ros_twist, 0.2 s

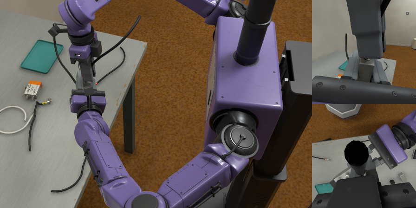R 481 32 1153, -9 11 -99, 11 99 10, 12. L 505 4 1110, 31 -95 0, -92 -30 -26, 24. Camera 231 833 2049, 4 -63 -78, -99 -11 4

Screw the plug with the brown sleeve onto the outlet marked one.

right_twist: {linear: {x: 0.003, y: 0.004, z: 0.003}, angular: {x: 0.47, y: 0.12, z: -1.86}}
right_gripper: {position: 0.000}
left_twist: {linear: {x: 0.000, y: 0.000, z: 0.000}, angular: {x: 0.00, y: 0.00, z: 0.00}}
left_gripper: {position: 0.000}
